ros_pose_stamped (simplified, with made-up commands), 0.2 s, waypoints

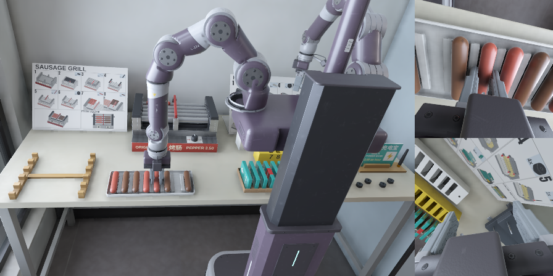R 494 -185 1101, 1 0 -100, 87 -50 1, 94. L 104 466 843, 0 0 -100, -2 100 0, 21. Base. Camera -786 457 1610, 83 -16 -53, -12 -99 10
right_pose: {position: {x: 0.4939, y: -0.1849, z: 1.1009}, orientation: {x: 0.866, y: 0.500, z: 0.002, w: 0.002}}
right_gripper: {position: 0.0940}
left_pose: {position: {x: 0.1037, y: 0.4657, z: 0.8429}, orientation: {x: -0.011, y: 1.000, z: 0.001, w: 0.001}}
left_gripper: {position: 0.0212}
base: {forward: 0.0000, left: 0.0000, turn_left: 0.000}

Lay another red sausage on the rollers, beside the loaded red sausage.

right_pose: {position: {x: 0.4938, y: -0.1849, z: 1.1009}, orientation: {x: 0.866, y: 0.500, z: 0.002, w: 0.002}}
left_pose: {position: {x: 0.1040, y: 0.4656, z: 0.8638}, orientation: {x: -0.011, y: 1.000, z: 0.001, w: 0.001}}
left_gripper: {position: 0.0184}
